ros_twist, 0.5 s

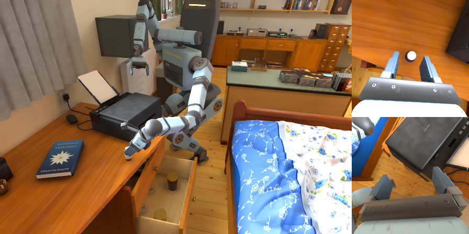R 461 125 674, 25 68 -69, 97 -23 12, 94. L 741 625 492, 50 -45 -74, -67 -74 0, 50. Camera 978 1384 1102, -47 -73 -50, -85 53 1

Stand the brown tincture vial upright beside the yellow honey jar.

right_twist: {linear: {x: 0.000, y: 0.000, z: 0.000}, angular: {x: 0.00, y: 0.00, z: 0.00}}
right_gripper: {position: 0.094}
left_twist: {linear: {x: 0.032, y: -0.030, z: -0.054}, angular: {x: 0.00, y: 0.00, z: 0.00}}
left_gripper: {position: 0.050}
